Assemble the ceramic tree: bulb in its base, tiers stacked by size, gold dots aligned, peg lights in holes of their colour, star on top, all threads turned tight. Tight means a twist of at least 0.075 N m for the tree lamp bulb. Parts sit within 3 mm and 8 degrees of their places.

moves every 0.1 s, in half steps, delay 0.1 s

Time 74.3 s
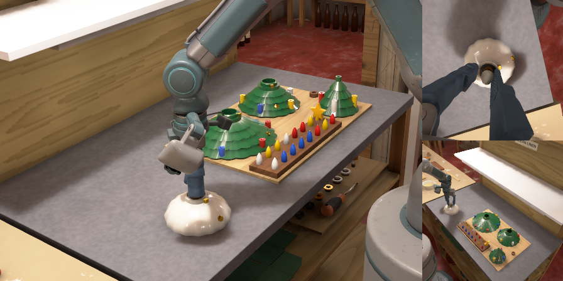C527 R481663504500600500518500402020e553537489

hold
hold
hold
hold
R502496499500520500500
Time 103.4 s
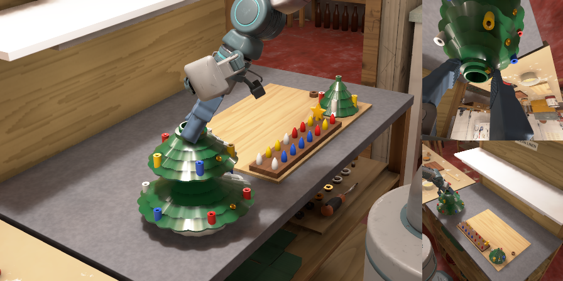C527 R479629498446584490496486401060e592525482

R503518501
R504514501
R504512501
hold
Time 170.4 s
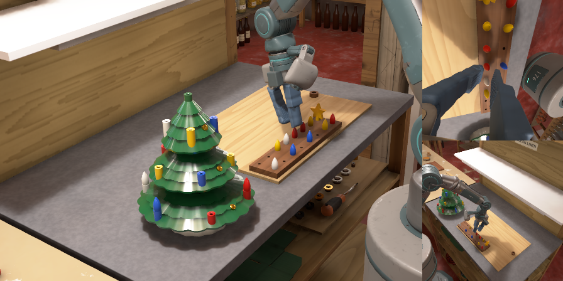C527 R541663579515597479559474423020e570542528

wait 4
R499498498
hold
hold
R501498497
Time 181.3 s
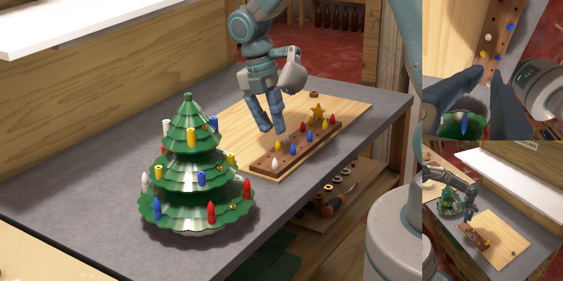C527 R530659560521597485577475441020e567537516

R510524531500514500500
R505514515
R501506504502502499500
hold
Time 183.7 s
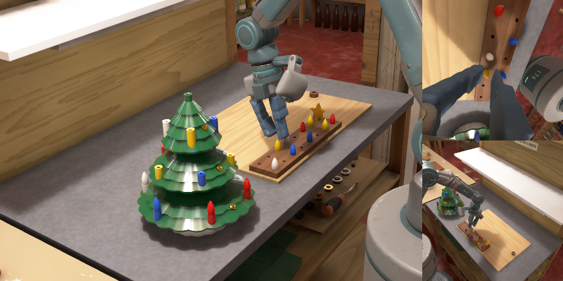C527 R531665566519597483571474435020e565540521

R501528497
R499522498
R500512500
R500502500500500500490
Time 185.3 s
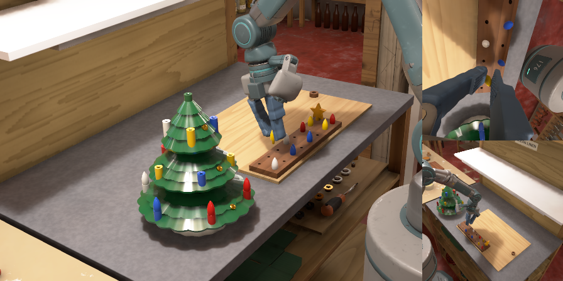C527 R528660558517597481563474427013e566538517

R457428417498534501500
R455426416498536501500
R455426416498536501500
R454428414499536503500
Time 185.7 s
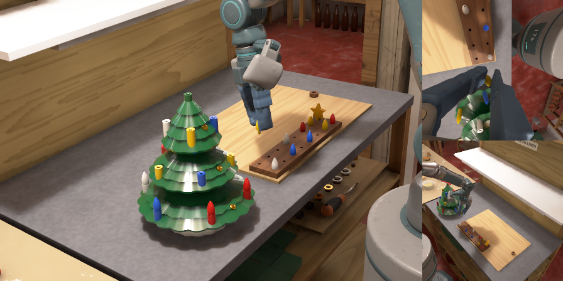C527 R517643538512597477540475412013e573531502

R454430412499538503500
R453436410498538501500
R457448415498534501500
R463464422499530503500
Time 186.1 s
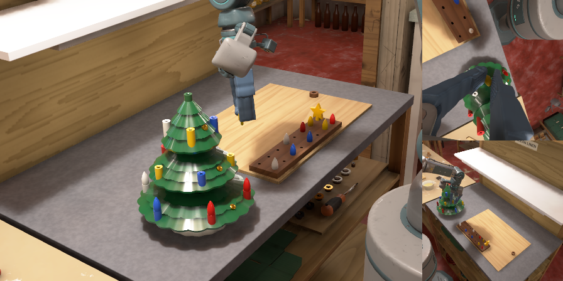C527 R507631521506597476518475405013e577528494

R470484430497528503500
R474502437497524503500
R479518454498518501500
R487524473498512501500
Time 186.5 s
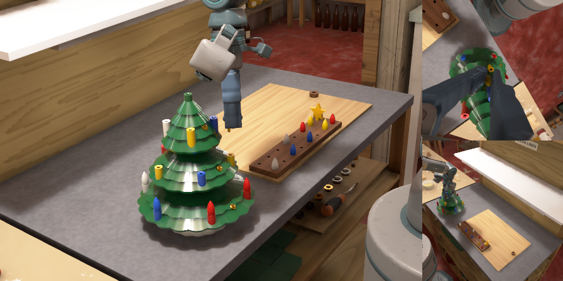C527 R500630506500597475498475403013e579527488

R494516487499506503500
R501504496
hold
hold
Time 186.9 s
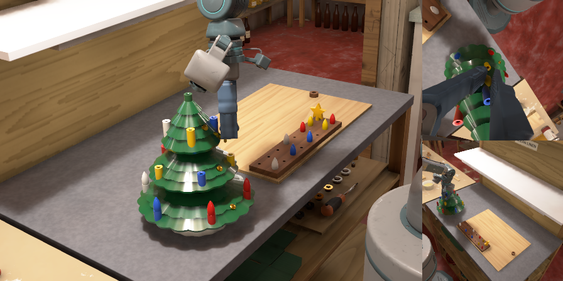C527 R499632504499597474496474404013e579527488

hold
hold
hold
R504498501
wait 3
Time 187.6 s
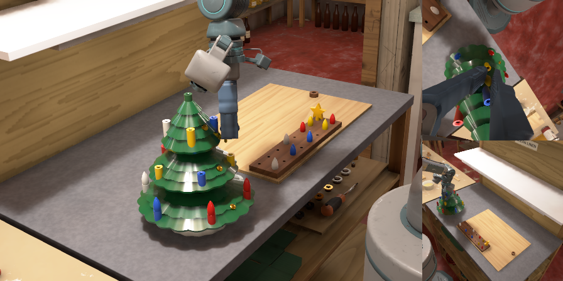C527 R499632504499597474496474404013e579527488

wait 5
R509508495
R513520489
R513526489
R508528493
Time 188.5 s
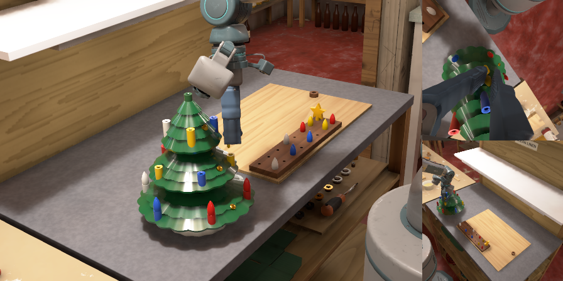C527 R501636503499597474496474404013e579527488

R507526496
R505518496
R503508497
hold
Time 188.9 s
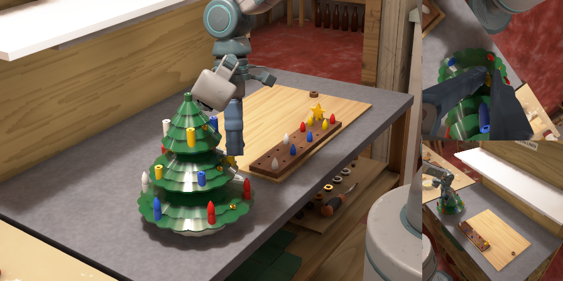C527 R501641502499597474496474403013e577527489

hold
hold
R504498499500500500510
R504498499500500500507
hold
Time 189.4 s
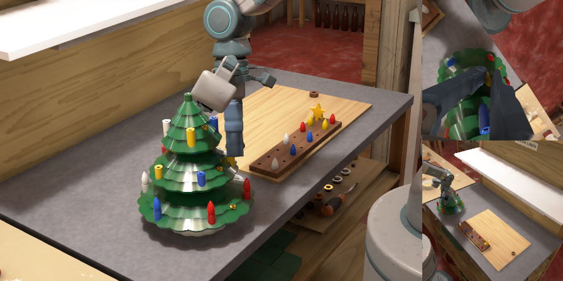C527 R501641502499597474496474403019e577527489

hold
R502490499
R501480497
R501468497
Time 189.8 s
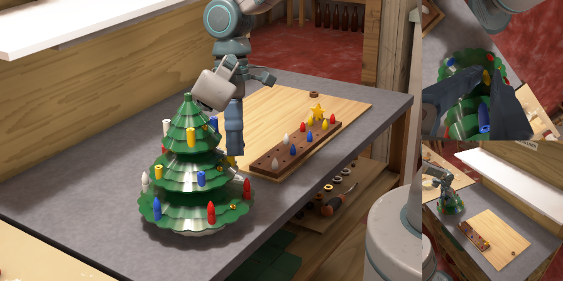C527 R501639502499597474496474404020e578527488

R504454501
R511448513500498500500
R520454531500496500500
R531472551499492498500
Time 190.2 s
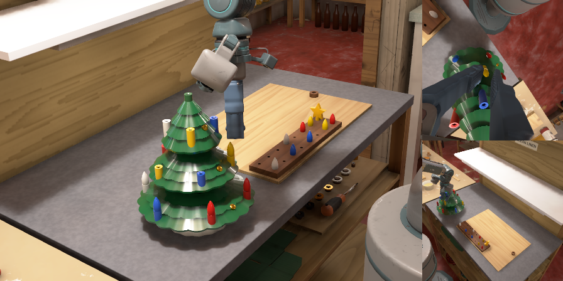C527 R502630504499597474497474403020e582526487

R538492568499488498500
R544512580500486500500
R552528591500484500500
R556538598502482499500
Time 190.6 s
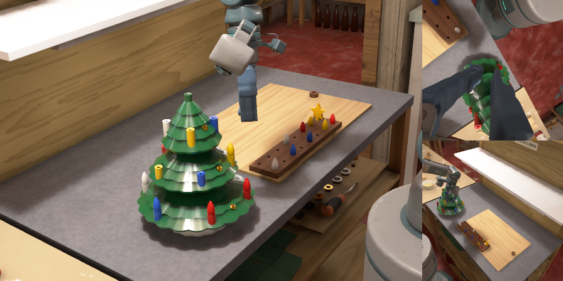C527 R512631522501596473507473404020e582527492

R558546604502480499500
R560548605501480497500
R560548605501480497500
R558550604502480499500
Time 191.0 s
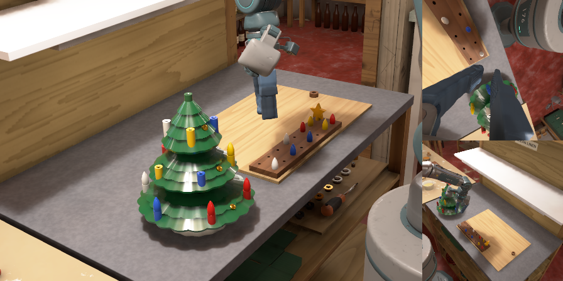C527 R525642545505596473521473406020e577530503

R558550604502480499500
R558552604504480499500
R556552604504480499500
R552550599504482499500
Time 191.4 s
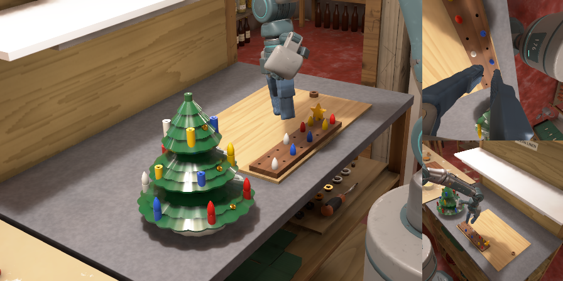C527 R537653568509596475535473410020e574536519

R549546589502484499500
R539540572502486499500
R529530552504490499500
R515518529504494499500
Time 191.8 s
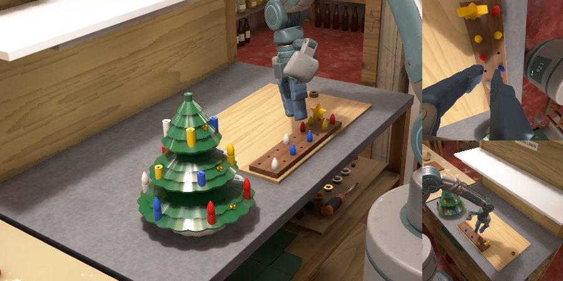C527 R546662585511596476543473414020e574543531

R505508511
R501502502502498499500
hold
hold
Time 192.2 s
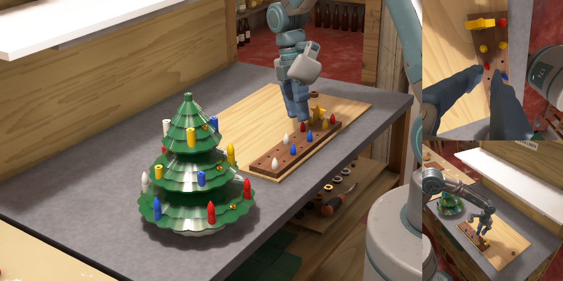C527 R547663586512597477545474414020e573544533

hold
R501498497
hold
R499498496
R498498494
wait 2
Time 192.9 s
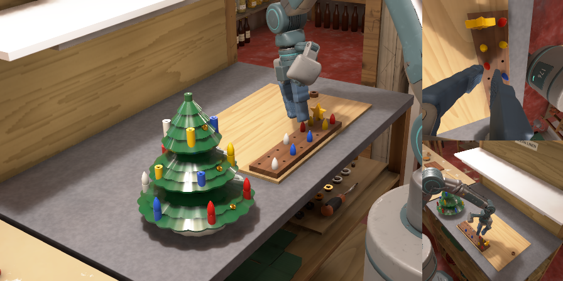C527 R546664586512597477545474414020e573544533

hold
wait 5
R501506497
R503514497
R503522497
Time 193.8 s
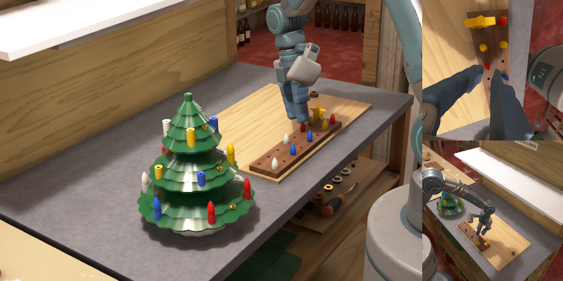C527 R547665586512597477545474414020e573544533

R501526497
R499526498
R499522498
R500512500
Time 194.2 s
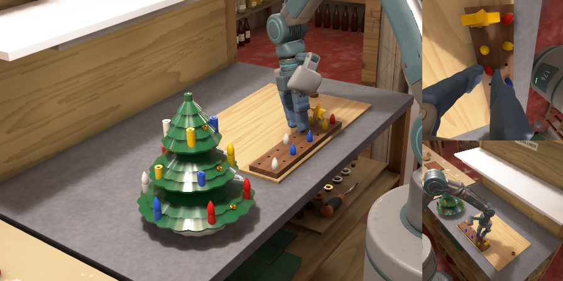C527 R547671586512597477544474414020e572546536

R500502500500500500490
hold
hold
R499498498
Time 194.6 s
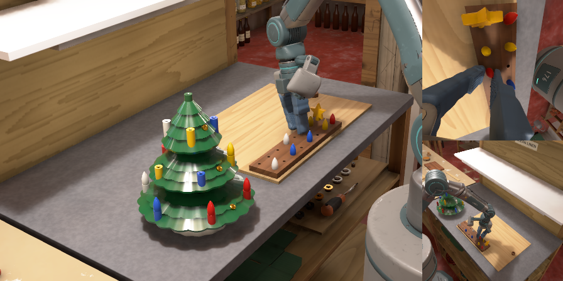C527 R546672586512597477544474414013e571547536

R499496498
R499488498
R499478498500500500497
R494466494500502500497
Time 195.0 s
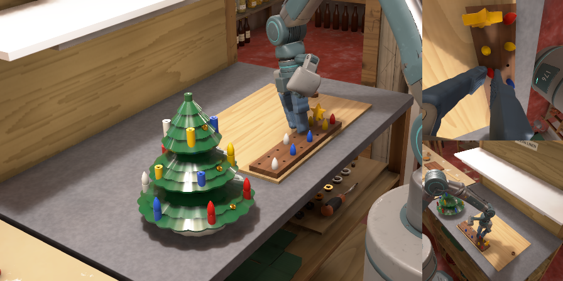C527 R546670586512597477544474414013e572546535

R484456484500504500497
R463448470502510499505
R444444455500516500500
R428442443500520500500
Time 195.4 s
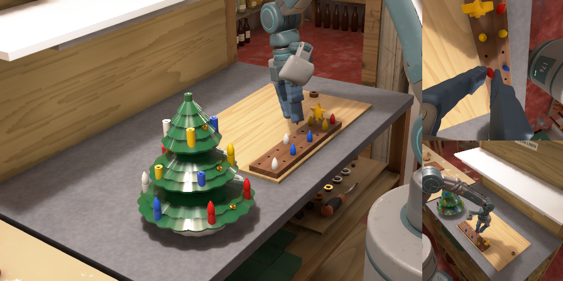C527 R539659580510597477538474411013e571542528

R421442437499524503500
R416444434499524503500
R415446435499524503500
R412448433499526503500
